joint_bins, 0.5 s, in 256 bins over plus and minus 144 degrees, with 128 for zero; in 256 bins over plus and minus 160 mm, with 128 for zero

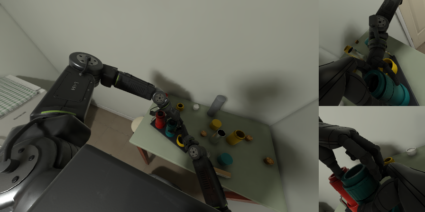R joints -4 8 -32 98 46 -22 34, 432 79 90, 6 94 -35, 100 -7 0, 51, tips 13 6 105, 20 69 105, 5 70 105, -9 36 47, -18 35 43. L joints 92 40 -123 105 112 -28 -47, 433 81 133, 0 1 -100, 1 100 1, 67, tips 13 0 105, 20 -79 105, 5 -79 105, -8 -34 55, -18 -33 48. Torso joints 875. Base. Head 23 52. Camera 123 31 678, 57 24 -78, 39 -92 0

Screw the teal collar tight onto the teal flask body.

128 128 128 128 128 128 128 114 128 128 128 128 128 128 128 128 128 128 128 128 128 128 128 129 129 126 135 88 130 180 211 128 128 128 128 128 128 128 128 128 128 128 128 128 128 130 127 128 128 128 128 128
